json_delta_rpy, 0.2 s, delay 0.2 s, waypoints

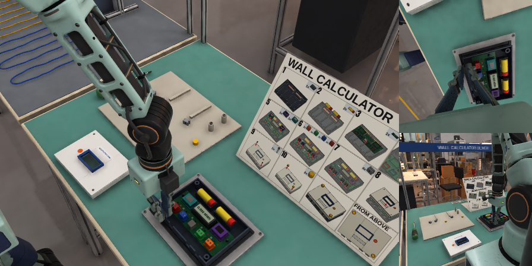R 370 -182 55, -1 -1 -100, 100 0 -1, 11. Base. Camera 140 -582 790, 44 52 -73, 76 -65 0

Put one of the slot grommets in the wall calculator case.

{"arm": {"position": {"x": 0.2, "y": 0.2, "z": -9.8}, "rotation": {"roll": 0.1, "pitch": -0.3, "yaw": -0.1}, "grip": 0.00}, "base": {"forward": -0.1, "left": 0.1, "turn_left": 0.0}}
